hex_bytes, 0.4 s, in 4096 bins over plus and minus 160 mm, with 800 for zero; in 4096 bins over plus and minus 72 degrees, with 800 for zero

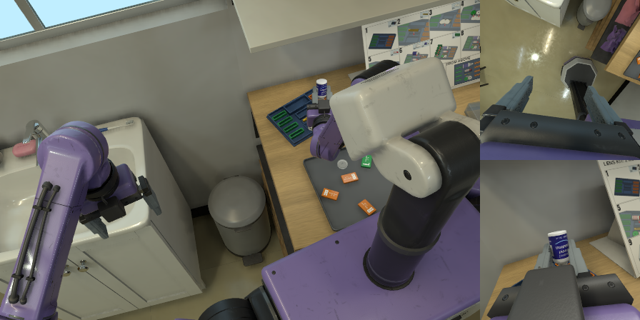R 126 899 851, 6 3 100, 100 0 -6, 31. L -295 623 321, 0 100 0, 92 0 40, 94. Base. Camera 1827, -12 82 56, 99 14 0

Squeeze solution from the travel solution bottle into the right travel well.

800800800800800800FD2800800800800800800000800800800
